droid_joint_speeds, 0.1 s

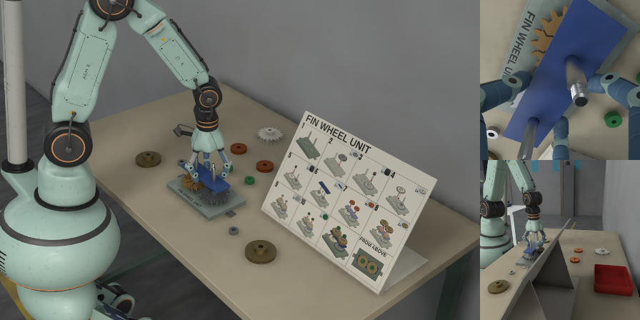R joints 23 9 130 6 33 -28, 306 -134 923, 0 0 -100, 100 0 0, 60, tips 0 -41 146, 31 19 146, -31 19 145. Torso joints 254. Base. Camera -530 -1317 1883, 53 66 -54, 78 -62 1

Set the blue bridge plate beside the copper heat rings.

[0.00, 0.00, 0.00, 0.00, 0.00, 0.00, 0.71, 0.000, 0.019, -0.001, -0.009, -0.018, -0.001, 0.014, -0.018, -0.002, 0.000, 0.000, 0.000, 0.00]
